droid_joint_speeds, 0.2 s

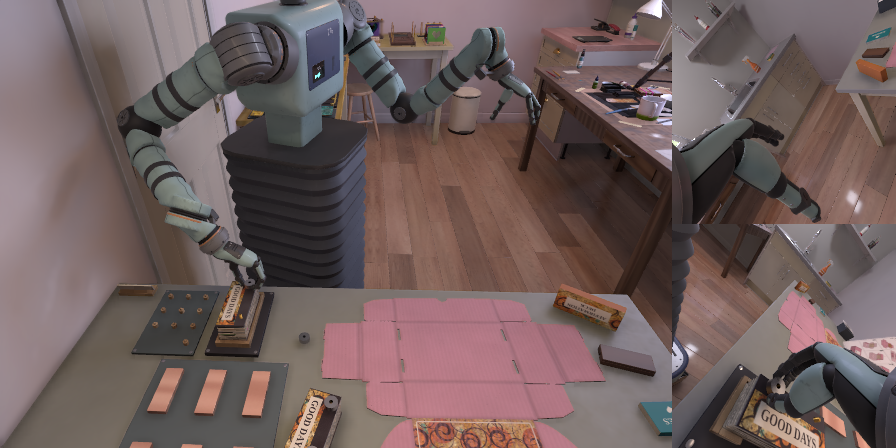R joints -60 20 26 122 88 -55 -39, 67 -428 901, 0 0 -100, 98 17 0, 16, tips 12 24 104, 20 53 105, 5 52 104. L joints 37 3 3 104 45 -128 53, 524 184 1116, 0 0 -100, -100 0 0, 81, tips 13 10 103, 18 -89 104, 3 -90 105. Torso joints 401. Base. Camera 525 -971 1519, -34 75 -57, 92 40 -3

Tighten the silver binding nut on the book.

[0.00, -0.01, -0.01, 0.01, -0.02, 0.00, 0.01, 0.79, -0.005, -0.020, 0.000, 0.000, 0.015, 0.000, 0.000, 0.010, 0.000, 0.00, 0.00, 0.00, 0.00, 0.00, 0.00, 0.00, 0.00, 0.000, 0.000, 0.000, 0.000, 0.000, 0.000, 0.000, 0.000, 0.000, 0.000, 0.000, 0.000, 0.00]
